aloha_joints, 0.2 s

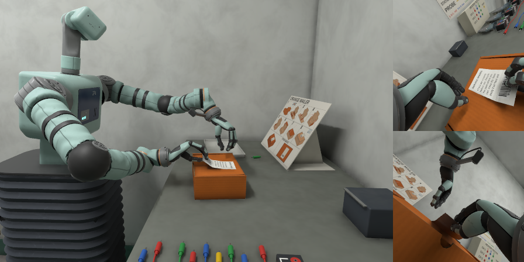R joints 56 51 -80 118 -11 -105 143, 541 -142 99, 88 2 -47, 47 -9 88, 0, tips 13 35 103, 18 45 105, 3 47 104. L joints 80 19 -52 71 70 -77 61, 614 -79 120, 1 -14 -99, -90 43 -7, 9, tips 13 -28 105, 17 -50 106, 4 -50 105. Torso joints 236. Base. Camera 541 -983 368, -3 98 -20, 100 3 0
[1.401, 0.327, -0.900, 1.231, 1.217, -1.343, 1.065, 0.12, 0.013, -0.028, 0.105, 0.017, -0.050, 0.106, 0.004, -0.050, 0.105, 0.977, 0.885, -1.396, 2.060, -0.197, -1.840, 2.487, 0.00, 0.013, 0.035, 0.103, 0.018, 0.045, 0.105, 0.003, 0.047, 0.104, 0.236, 0.000, 0.000, 0.000]

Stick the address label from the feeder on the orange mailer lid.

[1.401, 0.327, -0.900, 1.232, 1.217, -1.344, 1.066, 0.12, 0.013, -0.028, 0.105, 0.017, -0.050, 0.106, 0.004, -0.050, 0.105, 0.977, 0.885, -1.396, 2.059, -0.196, -1.839, 2.487, 0.00, 0.013, 0.038, 0.102, 0.017, 0.042, 0.104, 0.003, 0.047, 0.104, 0.236, 0.000, 0.000, 0.000]
